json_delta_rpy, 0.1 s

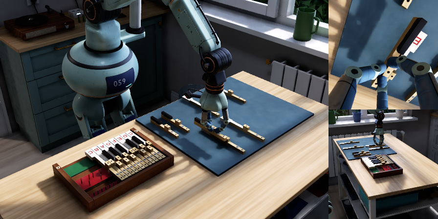R 588 18 78, 0 0 -100, 5 100 0, 10, tips 0 -3 144, 16 7 146, -17 7 146. Base. Camera 1325 -843 837, -64 56 -52, 66 75 -1

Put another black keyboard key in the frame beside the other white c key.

{"arm": {"position": {"x": -4.6, "y": -20.9, "z": 6.5}, "rotation": {"roll": 0.3, "pitch": 0.3, "yaw": 0.3}, "grip": 0.00}}
